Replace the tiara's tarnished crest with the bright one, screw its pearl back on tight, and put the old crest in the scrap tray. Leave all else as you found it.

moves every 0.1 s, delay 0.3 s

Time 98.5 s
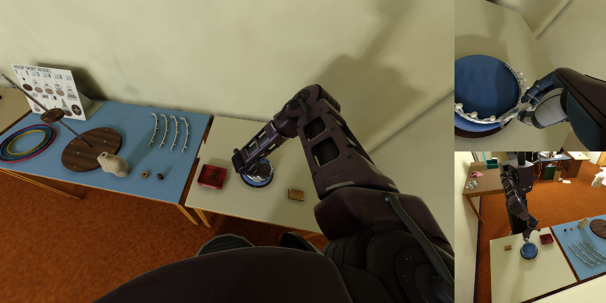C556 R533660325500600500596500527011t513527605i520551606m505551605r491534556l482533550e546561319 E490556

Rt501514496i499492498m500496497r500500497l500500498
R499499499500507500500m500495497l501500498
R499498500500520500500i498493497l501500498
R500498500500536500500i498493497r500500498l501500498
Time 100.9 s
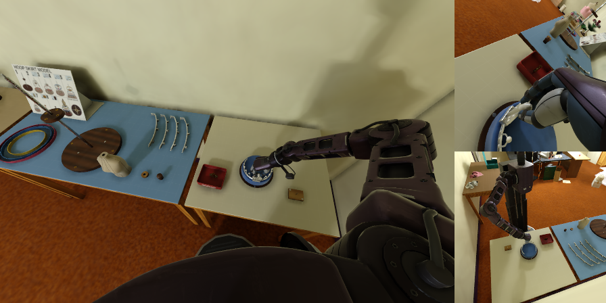C556 R533660326501600500402501519007t513529605i520549605m505549605r492535547l482535542e588566298 E490556

R498498499500561499500e506531486
R499499499500561499500e503539485
R499499499500562499500
R498499500500555499500
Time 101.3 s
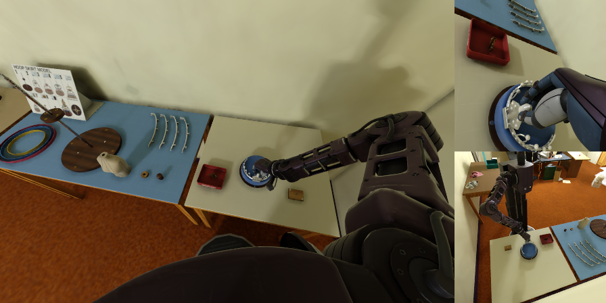C556 R533660326499600500439499579008t512528605i520547605m505548604r492536547l482535542e587563300 E490556

R498499500500542500500i499492497m500495498e479517510
R497499499500530500500e476504517
R497499499500526500500e465484532
R497499500500526500500e456474538
